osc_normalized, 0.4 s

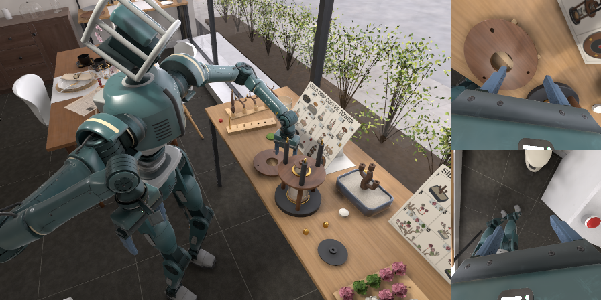R 268 -369 431, 0 0 -100, -12 -99 0, 97. L 435 387 92, 0 1 -100, 98 -18 0, 77. Base. Camera 650 -659 1053, -34 67 -66, 91 40 -7

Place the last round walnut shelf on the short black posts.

[0.000, 0.000, 0.000, 0.000, 0.000, 0.000, -0.76, -0.002, -0.012, -0.053, 0.000, 0.000, 0.000, -0.40, 0.000, 0.000, 0.000]
